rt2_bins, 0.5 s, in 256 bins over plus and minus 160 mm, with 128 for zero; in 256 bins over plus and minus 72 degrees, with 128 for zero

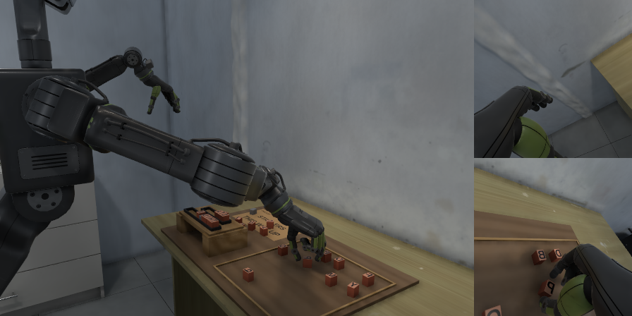R 547 -315 37, 5 -2 -100, 73 -68 5, 18, tips 15 23 124, 15 70 125, 7 43 74, -10 40 66, -21 39 60. L 462 419 354, -1 0 -100, -100 -9 1, 96, tips 15 12 123, 21 -106 124, 4 -106 125, -13 -107 122, -28 -104 102. Base. Camera -33 -952 462, 50 84 -20, 86 -52 -1

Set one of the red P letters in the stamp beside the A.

0 128 128 125 128 128 128 239 128 131 128 128 125 128 128 128 128 128 128 128 128 128 128 128 128 128 128 128 128 0 128 128 128 128 128 128 128 128 128 128 128 128 128 128 128 128 128 128
